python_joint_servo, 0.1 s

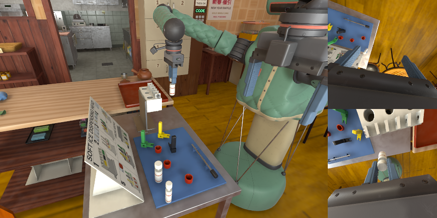R joints 118 41 -105 119 -70 83 -100, 637 -96 242, 0 1 -100, -10 -100 -1, 24. L joints 135 62 -115 108 114 -98 44, 673 389 366, 0 0 -100, 0 100 0, 110. Torso joints 447. Base. Camera 993 563 519, -37 -78 -50, -91 42 1
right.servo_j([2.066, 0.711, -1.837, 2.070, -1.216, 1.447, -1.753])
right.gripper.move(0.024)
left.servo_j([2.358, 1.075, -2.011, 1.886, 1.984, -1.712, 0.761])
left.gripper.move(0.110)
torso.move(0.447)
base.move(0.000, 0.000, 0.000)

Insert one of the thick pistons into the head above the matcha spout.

right.servo_j([2.090, 0.759, -1.829, 2.003, -1.193, 1.512, -1.856])
right.gripper.move(0.000)
left.servo_j([2.357, 1.075, -2.011, 1.887, 1.983, -1.711, 0.760])
torso.move(0.448)
